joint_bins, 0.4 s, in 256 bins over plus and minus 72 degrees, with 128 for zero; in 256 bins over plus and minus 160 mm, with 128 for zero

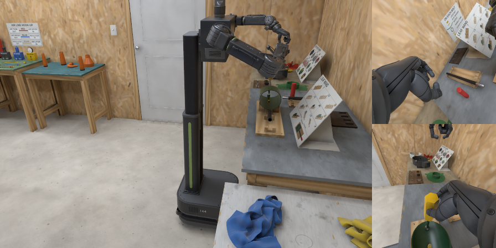R joints 64 21 -79 107 76 -51 34, 379 129 1145, -44 30 -85, 56 83 0, 12, tips 12 24 104, 12 59 105, 5 38 53, -9 36 47, -18 35 43. L joints 78 96 -75 118 101 -43 -12, 460 362 1251, 18 -11 -98, -85 49 -21, 8, tips 15 -25 90, 15 -54 92, 5 -36 62, -8 -34 55, -18 -33 50. Torso joints 925. Base. Camera 270 -1672 1595, -23 87 -43, 97 24 -3

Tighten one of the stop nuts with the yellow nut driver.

127 128 128 127 128 129 127 0 128 128 128 128 128 128 128 128 128 128 128 128 128 128 128 128 128 128 128 128 128 128 24 128 128 128 128 128 128 128 128 128 128 128 128 128 128 128 128 128 128 128
